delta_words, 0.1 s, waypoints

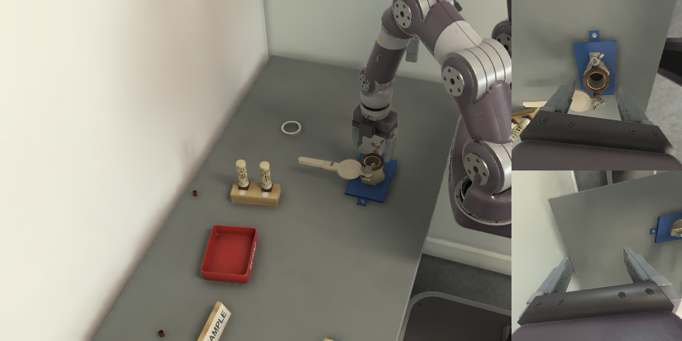R 330 1001 1392, 0 100 0, -37 0 -93, 94. L 188 1107 1125, 0 100 1, 81 0 -59, 76. Base. Camera 1215, -7 72 70, 100 9 0

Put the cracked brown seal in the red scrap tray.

R away 1 L down 17 tipaway 0 B500500500
